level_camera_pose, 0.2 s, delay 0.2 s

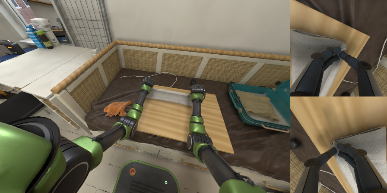R 421 661 604, 11 95 30, -52 31 -79, 0, tips 0 -13 145, 12 4 146, -12 4 147. L 39 662 698, 6 95 32, -4 -32 95, 0, tips 0 9 144, 12 -3 146, -12 -3 146. Base. Head 14 48. Camera 719, 0 74 67, 100 0 0
R605665401511595530448531421000t500500500i500500500m500500500 L510665425506595532496468595000t500500500i500500500m500500500 B500500500 E500500

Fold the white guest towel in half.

R604662396508596526448527419000t500529483i500478488m500478487 L508662420506596527496473596000t500474485i500522488m500522488 E499500
